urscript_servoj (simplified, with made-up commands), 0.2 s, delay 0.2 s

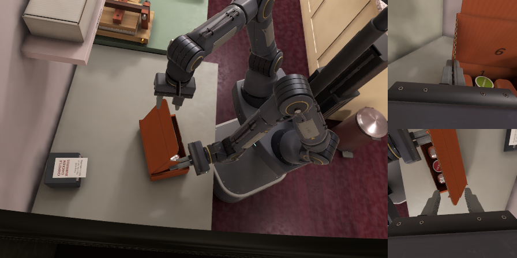R joints -26 32 -2 62 -18 85 -46, 543 -85 280, 15 5 -99, 93 -34 13, 49. L joints -48 56 -35 122 18 -63 5, 572 60 106, 98 -10 -15, -10 -99 2, 2. Torso joints 394. Base. Camera 743 281 1027, -29 -32 -90, -90 40 15
right: servoj([-0.4530, 0.5652, -0.0310, 1.0809, -0.3217, 1.4791, -0.8028])
right: rq_move(142)
left: servoj([-0.8359, 0.9701, -0.6071, 2.1269, 0.3065, -1.0910, 0.0952])
left: rq_move(251)
set_torso([0.394])
set_base([0.000, 0.000, 0.0000])

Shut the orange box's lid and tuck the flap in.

right: servoj([-0.4260, 0.8418, -0.0089, 0.6403, -0.3515, 1.7284, -1.0595])
left: servoj([-0.8365, 0.9763, -0.6068, 2.1288, 0.3109, -1.1078, 0.0969])
left: rq_move(255)
set_base([0.000, 0.000, -0.0001])
